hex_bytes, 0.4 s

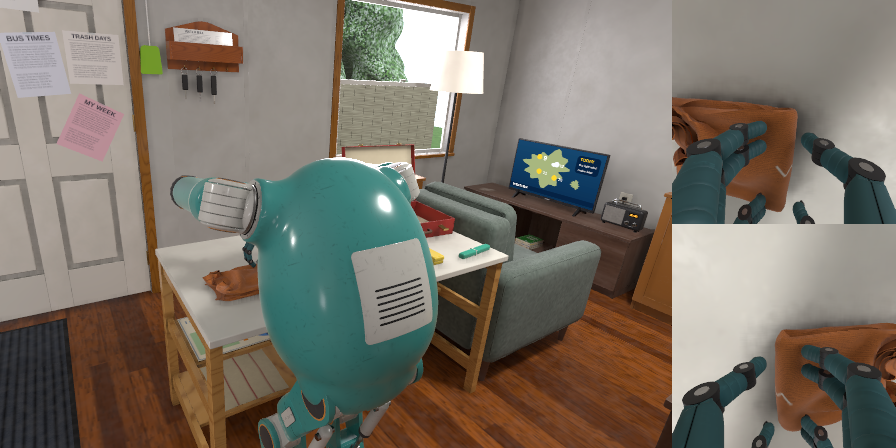R -162 637 1234, -13 99 -1, -83 -12 -55, 37, tips 0 -28 145, 12 27 147, -12 27 147. L -224 639 1327, -7 99 -12, 82 13 55, 37, tips 0 27 145, 12 -27 147, -12 -27 147. Base. Camera 684, 2 34 94, 100 -6 0

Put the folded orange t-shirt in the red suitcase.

80B82D8C3800800800AF38008008008008008008008008008047E58C5800800800AEC800800800800800800800800800800800800
